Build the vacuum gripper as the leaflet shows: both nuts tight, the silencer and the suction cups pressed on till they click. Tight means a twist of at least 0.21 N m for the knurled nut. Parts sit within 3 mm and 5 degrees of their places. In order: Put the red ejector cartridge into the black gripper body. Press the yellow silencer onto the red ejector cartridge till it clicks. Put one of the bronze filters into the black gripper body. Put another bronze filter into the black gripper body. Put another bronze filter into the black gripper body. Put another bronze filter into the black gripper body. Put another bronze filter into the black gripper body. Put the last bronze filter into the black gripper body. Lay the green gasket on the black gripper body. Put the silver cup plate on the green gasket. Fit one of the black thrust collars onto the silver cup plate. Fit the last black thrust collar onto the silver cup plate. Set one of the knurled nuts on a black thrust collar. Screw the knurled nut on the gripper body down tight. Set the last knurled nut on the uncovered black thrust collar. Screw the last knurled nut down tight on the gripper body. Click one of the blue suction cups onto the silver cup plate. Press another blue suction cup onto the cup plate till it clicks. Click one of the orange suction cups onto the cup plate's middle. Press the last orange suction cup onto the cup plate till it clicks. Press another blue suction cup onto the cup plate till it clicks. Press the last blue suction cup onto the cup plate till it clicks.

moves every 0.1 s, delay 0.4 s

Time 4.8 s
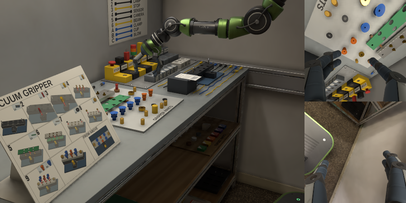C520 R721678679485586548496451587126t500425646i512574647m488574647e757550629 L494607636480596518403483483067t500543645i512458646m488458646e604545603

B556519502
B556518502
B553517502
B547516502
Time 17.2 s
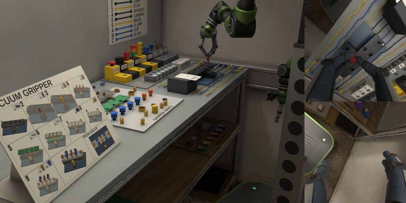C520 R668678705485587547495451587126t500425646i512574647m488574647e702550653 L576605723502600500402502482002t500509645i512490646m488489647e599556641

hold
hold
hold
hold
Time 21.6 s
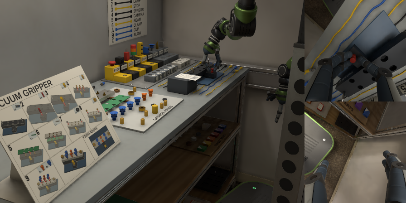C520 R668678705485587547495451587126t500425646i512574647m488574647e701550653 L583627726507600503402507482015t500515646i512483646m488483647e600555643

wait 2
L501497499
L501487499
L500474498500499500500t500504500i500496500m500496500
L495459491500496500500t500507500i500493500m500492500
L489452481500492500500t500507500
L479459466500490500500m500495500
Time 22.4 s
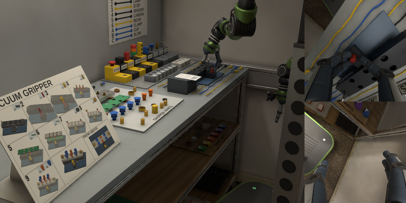C520 R668678705485587547495451587126t500425646i512574647m488574647e701550653 L583627726507600503402507482018t500518646i512482646m488483647e600556643

L471472452500489500500
L466485443499488500500
L464493439499488501500
L463497439499488501500
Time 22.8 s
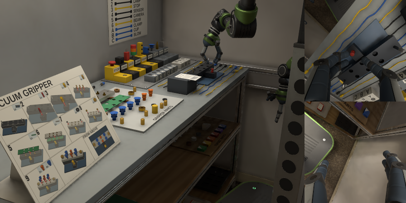C520 R668678705485587547495451587126t500425646i512574647m488574647e701550653 L581614723506600504403507477031t500524646i512477646m488477647e600557640

L463500439499488501500
L464500439499488501500
L464500440499488501500
L464500440499489501500
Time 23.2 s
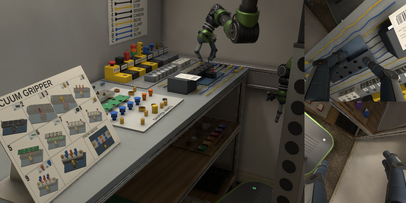C520 R668678705485587547495451587126t500425646i512574647m488574647e701550653 L572609707506600504406507466033t500526646i512476647m488476647e599560626

L464500440499489501500
L464500439499488501500
L463500440499488501500
L463500440499488501500
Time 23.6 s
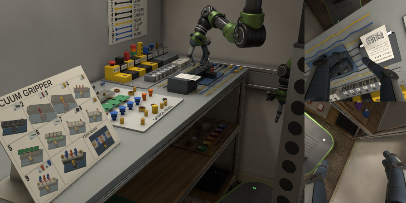C520 R668678705485587547495451587126t500425646i512574647m488574647e701550653 L558609685505600505413506452033t500526646i512476647m488475647e601561612

L463500440498488501500
L464500440498488501500
L464500440498488501500
L463500440499489501500
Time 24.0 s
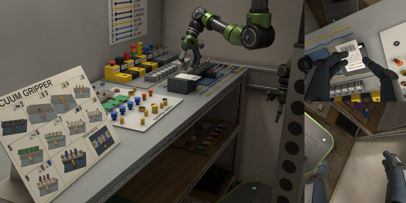C520 R668678705485587548495451587126t500425646i512574647m488574647e701550653 L546609664504600505420506440033t500526646i512476647m488475647e606561603

L463500440499489501500
L463500440
L464500441498499501500
L466500446498508501500
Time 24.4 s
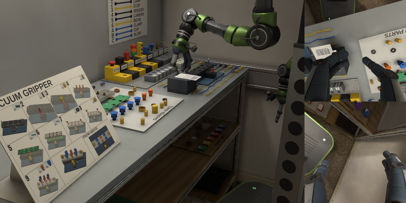C520 R668678705485587548495451587126t500425646i512574647m488574647e701550653 L534609644503600504429505430033t500526646i512476647m488475647e612560602

L470500452498516502500
L473500457498521502500
L475502459499524501500
L475506461499525501500
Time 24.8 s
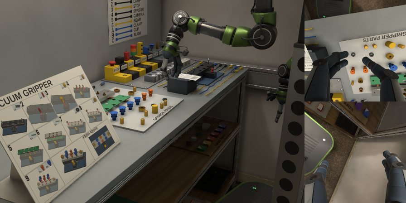C520 R668678705485587548495451587126t500425646i512574647m488574647e701550653 L523609626503600504434506425033t500526646i512476647m488475647e613560606

L476513463499524501500
L479527467499519502500
L482540471499513501500
L489543480
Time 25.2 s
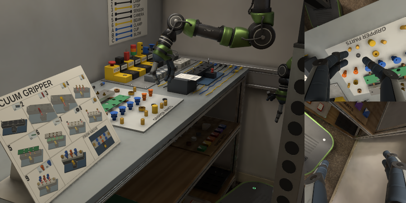C520 R668678705485587548495451587126t500425646i512574647m488574647e701550653 L513609609504600503418505443033t500526646i512476647m488475647e611560610

L494537489500503501500
L499524496
hold
hold
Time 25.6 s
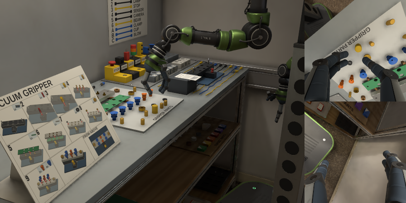C520 R668678705485587548495451587126t500425646i512574647m488574647e701550653 L506619598504600501408504461033t500526646i512476647m488475647e607561611

hold
hold
hold
hold
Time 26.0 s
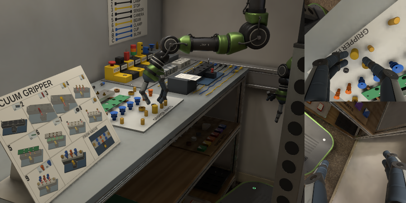C520 R668678705485587548495451587126t500425646i512574647m488574647e701550653 L505627596503600501407503463033t500526646i512476647m488475647e605561611

hold
hold
L501499502
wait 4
L501506500
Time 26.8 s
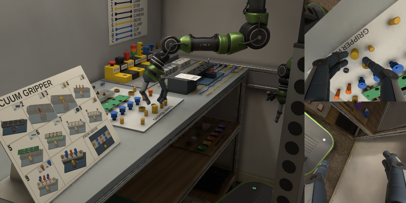C520 R668678705485587548495451587126t500425646i512574647m488574647e701550653 L505627596503600501407503463033t500526646i512476647m488475647e605561611

L501512500
L501516500
L500515500
L500512500
L500508500
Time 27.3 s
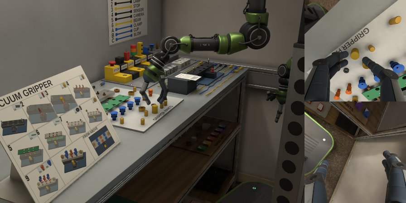C520 R668678705485587548495451587126t500425646i512574647m488574647e701550653 L505627597503600501407503463033t500526646i512476647m488475647e605561611

hold
hold
L501500501
Lt500495500i500504500m500504500
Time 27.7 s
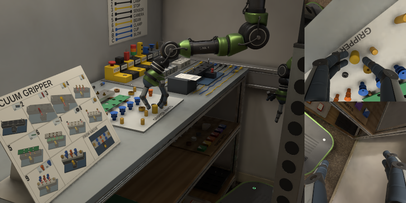C520 R668678705485587548495451587126t500425646i512574647m488574647e701550653 L505632597503600501407503463033t500526646i512476647m488475647e605561611

Lt500494500i500505500m500505500
Lm500505500
Lt500494500i500505500m500505500
Lt500494500i500505500m500505500
Lt500494500i500505500m500505500
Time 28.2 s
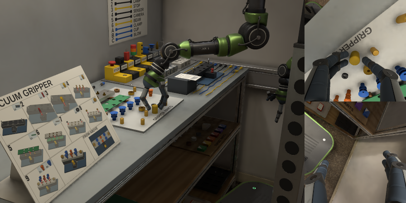C520 R668678705485587548495451587126t500425646i512574647m488574647e701550653 L505633597503600501407503463030t500524646i512477647m488477647e605561611

Lt500500499i500500499m500505500
Lt500498499i500502499m500501499
Lt500492497i500506498m500504498
Lt500486495i500510497m500507497
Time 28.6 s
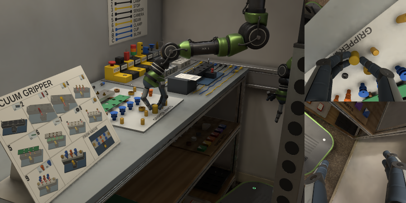C520 R668678705485587548495451587126t500425646i512574647m488574647e701550653 L505633597503600501407503463018t500518646i512481647m488483647e605561611

hold
Lt500489496m500508497
hold
L500493500
